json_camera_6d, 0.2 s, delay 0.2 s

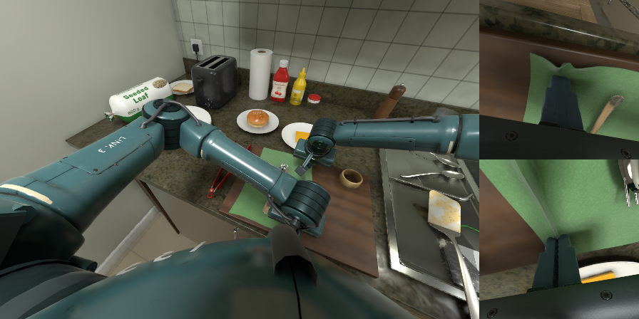R 244 17 610, 17 39 91, -89 -33 31, 2. L 136 172 466, 13 48 87, -90 -32 31, 0. Base. Camera 490, 0 -68 -73
{"right": {"position": [0.244, 0.017, 0.610], "rotation": [-0.422, 0.860, -0.286, -0.890, -0.333, 0.313], "gripper": 0.002}, "left": {"position": [0.136, 0.172, 0.466], "rotation": [-0.425, 0.818, -0.389, -0.896, -0.320, 0.306], "gripper": 0.000}, "base": [0.000, 0.000, 0.000]}

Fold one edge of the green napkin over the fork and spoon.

{"right": {"position": [0.242, 0.019, 0.614], "rotation": [-0.425, 0.858, -0.288, -0.889, -0.337, 0.309], "gripper": 0.000}, "left": {"position": [0.134, 0.173, 0.470], "rotation": [-0.426, 0.815, -0.393, -0.897, -0.322, 0.304], "gripper": 0.000}, "base": [0.000, 0.000, 0.000]}
